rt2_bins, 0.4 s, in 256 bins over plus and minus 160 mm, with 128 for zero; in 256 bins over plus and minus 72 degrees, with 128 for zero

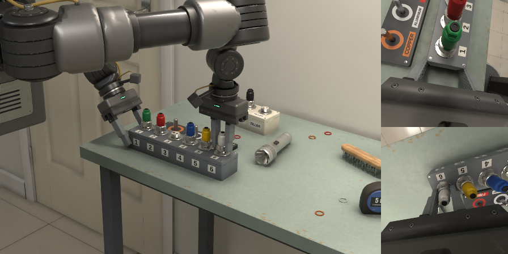R 572 -225 73, 0 0 -100, -9 100 0, 27. L 528 41 20, 8 -61 -79, -99 -14 0, 70. Base. Camera -449 -1148 723, 64 65 -40, 71 -70 1

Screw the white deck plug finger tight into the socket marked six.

0 128 128 128 128 128 37 255 128 128 128 128 128 128 117 128 128 128
